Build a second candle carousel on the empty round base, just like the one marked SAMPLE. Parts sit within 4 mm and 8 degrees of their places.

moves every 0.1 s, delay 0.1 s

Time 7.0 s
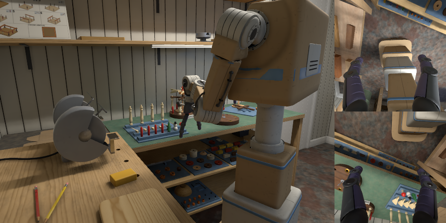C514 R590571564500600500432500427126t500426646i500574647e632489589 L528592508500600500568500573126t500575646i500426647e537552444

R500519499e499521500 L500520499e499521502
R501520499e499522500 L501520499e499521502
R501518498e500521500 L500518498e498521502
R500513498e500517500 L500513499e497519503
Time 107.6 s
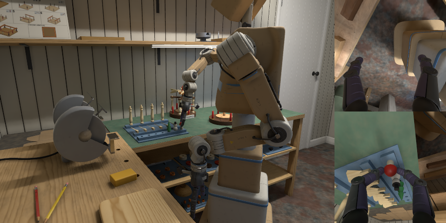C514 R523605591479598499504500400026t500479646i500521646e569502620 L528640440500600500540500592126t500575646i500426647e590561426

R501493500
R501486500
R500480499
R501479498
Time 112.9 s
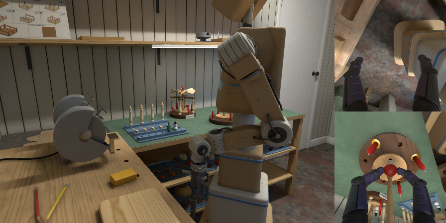C514 R617597649480598503478499403026t500479646i500521646e662501611 L528640440500600500540500592126t500575646i500426647e590562427

R498503498t500519493i500472488
R500502499
R500502499
R500503499
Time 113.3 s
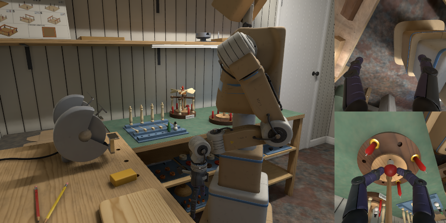C514 R617599649480598503478499403025t500479646i500521646e661501612 L528640440500600500540500592126t500575646i500426647e590562427

R500502499e500506500
R500501499e500505500
R500500499
hold
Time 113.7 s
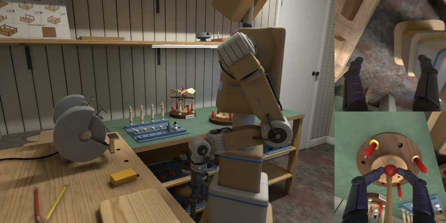C514 R617600649480598503478499403025t500479646i500521646e661502612 L528640440500600500540500592126t500575646i500426647e590562427

hold
hold
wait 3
R499500499
R499502499
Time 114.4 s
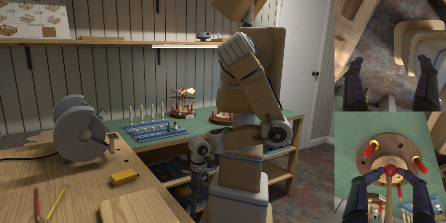C514 R617600649480598503478499403025t500479646i500521646e661502612 L528640440500600500540500592126t500575646i500426647e590562427

hold
R500500499
hold
hold
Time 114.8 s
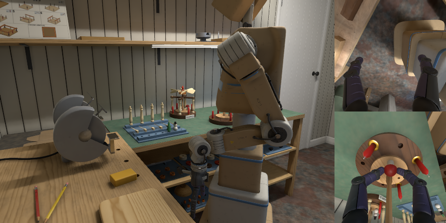C514 R617601649480598503478499403025t500479646i500521646e661503612 L528640440500600500540500592126t500575646i500426647e590562427

Rt500514495i500479492
Rt500505499i500492498
Rt500499500i500501500
Rt500497500i500503500
Rt500495500i500505500
Rt500491500i500508500
hold
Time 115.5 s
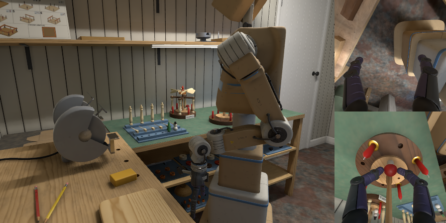C514 R617601649480598503478499403033t500475646i500525646e661503612 L528640440500600500540500592126t500575646i500426647e590562427

Rt500496500i500504500
R500497499
R499492500
R498484501
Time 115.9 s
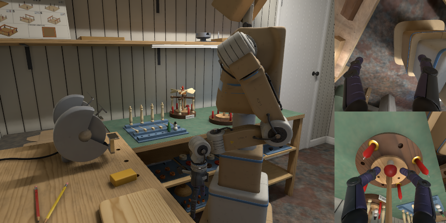C514 R617601649480598503478499403044t500469646i500530647e661502612 L528640440500600500540500592126t500575646i500426647e590562427

R493474503
R487467503499499500500
R475467503500498500500
R464473501500498500500
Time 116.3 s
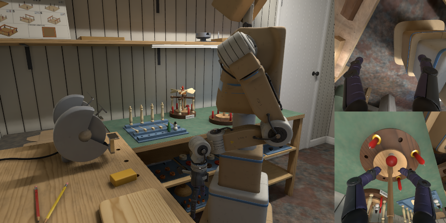C514 R613590650480598503478498402044t500469646i500530647e660499613 L528640440500600500540500592126t500575646i500426647e590562427

R453485498500497500500
R449496494500497500500
R447500487500497500500
R447499479500497500500
